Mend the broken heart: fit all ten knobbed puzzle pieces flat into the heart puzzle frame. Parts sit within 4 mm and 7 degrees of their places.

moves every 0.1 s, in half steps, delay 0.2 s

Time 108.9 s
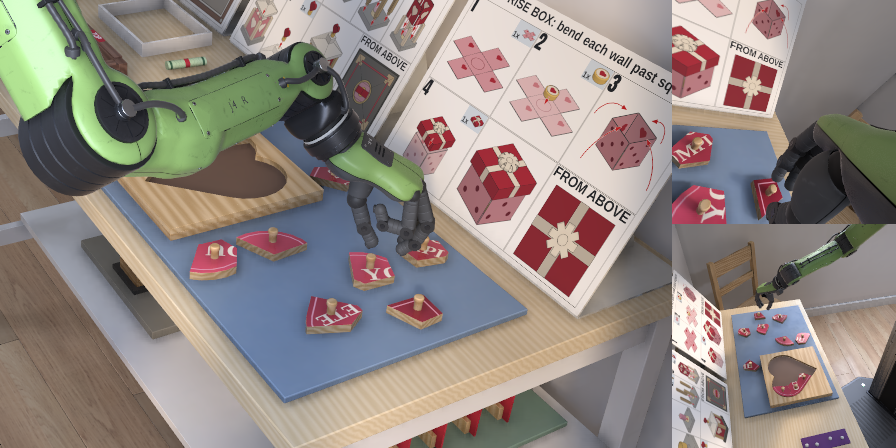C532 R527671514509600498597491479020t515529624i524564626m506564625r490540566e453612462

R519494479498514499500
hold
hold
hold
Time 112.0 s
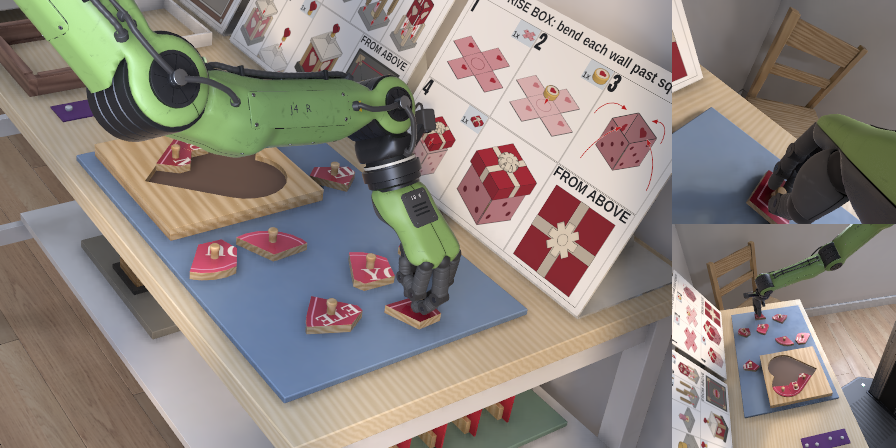C532 R534686512497600508560509421004t515536625i525554626m506557626r490540567e460615489

R500498500498484499500i499498499m500497499r500500497
R500498500497468498500r500500497
R500498500493450495500
R499498502493436493500
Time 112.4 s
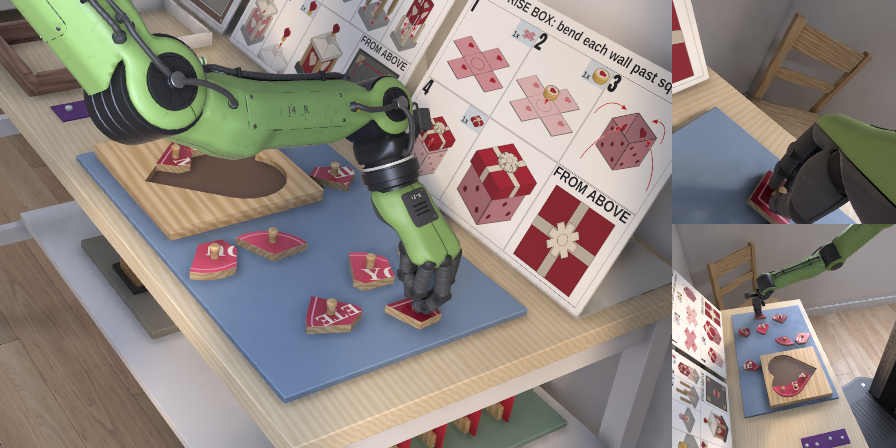C532 R535686512497600507569507428004t515537624i524555625m507558626r490540563e459616486

R496500502490428490500r500501499
R496500502488424489500
R496500502486428488500
R496502502486436488500
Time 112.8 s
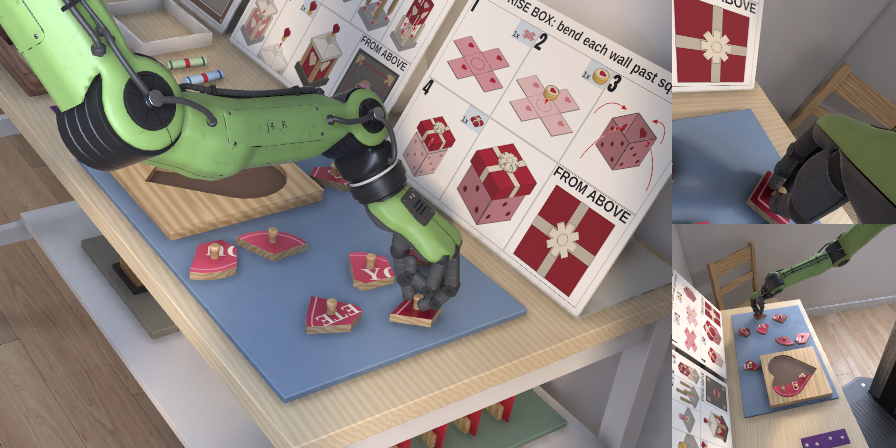C532 R534686512501600498595498470004t515537624i524555625m507558626r490541561e455616474

R496502502488444489500
R496502502491452489500
R497502500493462490500
R498500499493472493500t501504499
